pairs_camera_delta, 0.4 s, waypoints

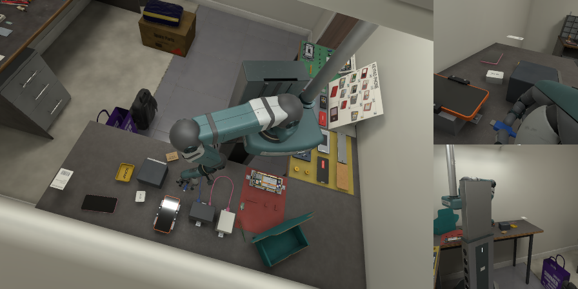R -154 217 1041, -26 82 52, -95 -30 0, 1, tips 19 36 106, 18 58 107, 6 45 63. Base. Camera 1102, 14 -43 -89

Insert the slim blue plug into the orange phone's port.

position x=-9 y=+5 z=+0 rotation rx=+0.8 ry=-1.1 rz=-0.6 grip=-1 thumb thumb_x=+2 thumb_y=+21 thumb_z=-15 index index_x=+5 index_y=-20 index_z=-14 middle middle_x=+0 middle_y=+0 middle_z=+0 | base forward=+0 left=+0 turn_left=+0.0
